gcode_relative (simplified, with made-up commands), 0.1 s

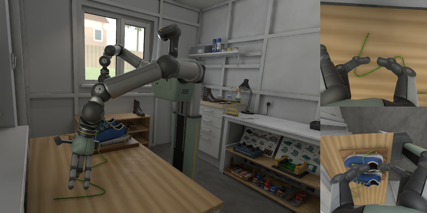R 420 -282 1049, 0 1 -100, -100 0 0, 16, tips 0 -18 129, 23 102 129, 0 16 130, -23 103 129. L 751 346 847, 29 -3 -96, -7 -100 0, 14, tips 0 16 128, 23 -103 129, 0 -15 130, -23 -102 130. Base. Camera 876 1026 1216, -58 -80 -17, -82 58 5

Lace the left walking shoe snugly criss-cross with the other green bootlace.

T1 G91 G1 X0.1 Y0.2 Z-0.6 A0.0 B0.0 C0.0 S15.8
T2 G91 G1 X6.4 Y10.5 Z-2.3 A1.2 B-0.6 C-3.0 S13.7
